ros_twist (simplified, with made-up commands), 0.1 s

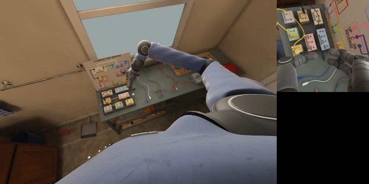R 651 -121 1032, 22 28 -93, 94 -31 13, 27, tips 0 -26 159, 15 24 160, -15 24 160. Base. Head -19 58. Camera 122 -29 1733, 49 -17 -85, -33 -94 0

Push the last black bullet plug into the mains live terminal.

twist: {linear: {x: 0.016, y: -0.029, z: -0.008}, angular: {x: -0.30, y: 0.17, z: 0.15}}
gripper: {position: 0.028}
thumb: {thumb_x: 0.000, thumb_y: 0.000, thumb_z: 0.000}
index: {index_x: 0.000, index_y: 0.000, index_z: 0.000}
middle: {middle_x: 0.000, middle_y: 0.000, middle_z: 0.000}
cmd_vel: {linear: {x: 0.000, y: 0.000}, angular: {z: 0.00}}
head: {pan: 0.00, tilt: 0.00}
